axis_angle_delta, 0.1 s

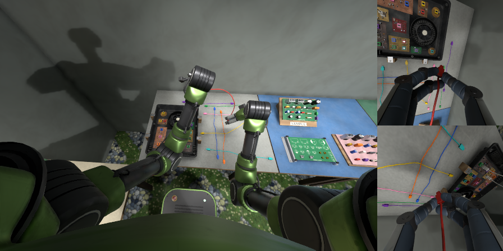R 526 -191 182, 24 45 -86, -58 77 25, 0, tips 0 -11 147, 12 10 144, -12 -2 138. L 616 -1 302, 33 6 -94, 94 5 34, 0, tips 0 10 147, 12 -11 144, -12 2 139. Base. Camera 102 3 792, 52 3 -85, 6 -100 0

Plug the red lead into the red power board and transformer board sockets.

right position: -0.4 7.8 2.1; rotation: 0.24 -0.30 0.92 9.2; thumb: 0.0 2.1 -1.0; index: 0.0 -2.3 -1.3; middle: 0.0 -0.4 -0.2
left position: -0.3 7.0 -1.5; rotation: -0.82 0.30 0.48 15.6; thumb: 0.0 -2.0 -1.0; index: 0.0 2.2 -1.2; middle: 0.0 0.4 -0.3
base: 0.0 0.0 0.0
